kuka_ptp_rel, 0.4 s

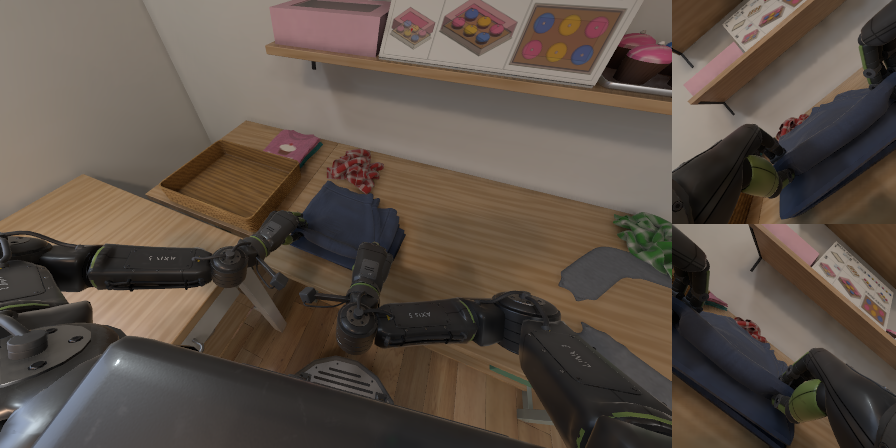R joints 48 14 -99 120 -28 -113 93, 397 3 920, 58 -5 -81, 81 -8 58, 2, tips 18 37 125, 22 55 127, 2 53 127, -13 48 122, -27 49 110. L joints 47 70 -90 130 -34 -45 101, 438 194 920, 55 -18 -82, -77 27 -58, 4, tips 17 -40 124, 19 -61 126, 4 -58 126, -12 -52 121, -27 -53 109. Torso joints 462. Base. Head 13 52. Camera 96 18 1424, 60 13 -79, 22 -98 0

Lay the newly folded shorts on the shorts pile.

R: PTP_REL {A1 -2.19, A2 0.07, A3 1.12, A4 0.71, A5 -2.29, A6 -0.08, A7 -2.00}
R: GRIP(0.0)
L: PTP_REL {A1 -0.54, A2 0.49, A3 -0.24, A4 0.98, A5 -0.71, A6 -0.66, A7 0.14}
L: GRIP(0.0)
